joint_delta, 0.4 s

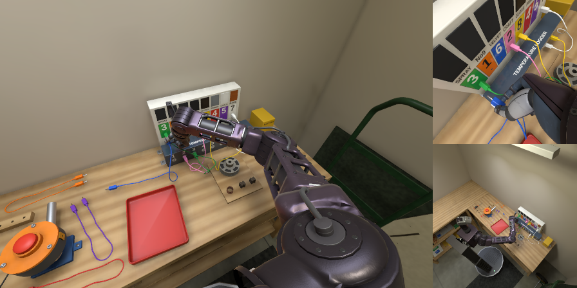R joints 53 43 -55 90 46 -74 142, 610 -180 151, 51 57 -64, 12 -79 -60, 3, tips 15 28 104, 13 49 105, 5 38 53, -8 36 47, -18 35 43. Torso joints 763. Base. Head -37 46. Camera 116 -23 639, 55 -43 -71, -60 -80 1

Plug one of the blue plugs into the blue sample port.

R476577526448573573588497t500509497i502491497m500500500r499499500l500500500 B500500500
